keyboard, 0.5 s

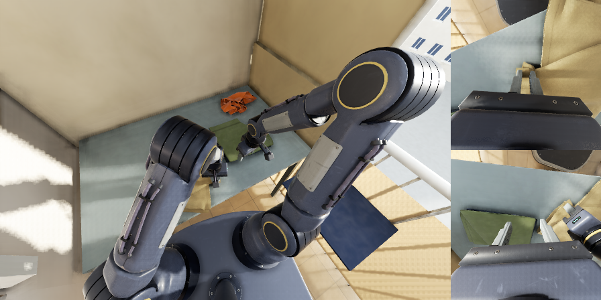R 91 609 393, -11 98 14, -79 0 -62, 60. L -47 725 324, 0 100 0, -100 0 -5, 15. Base. Camera 1540, 0 83 56, 100 0 0

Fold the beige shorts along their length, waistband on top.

L> d3 f21 x2
